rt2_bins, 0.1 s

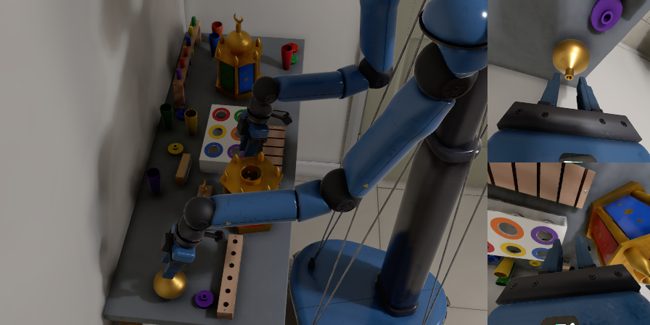R 392 -173 113, 24 3 -97, -18 98 -1, 27. L 645 182 106, 40 -2 -91, 6 100 0, 34. Base. Camera 592 1054 1404, -11 -67 -73, -99 16 0

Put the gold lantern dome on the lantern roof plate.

0 128 128 128 128 128 128 181 128 128 123 128 128 128 162 128 128 128
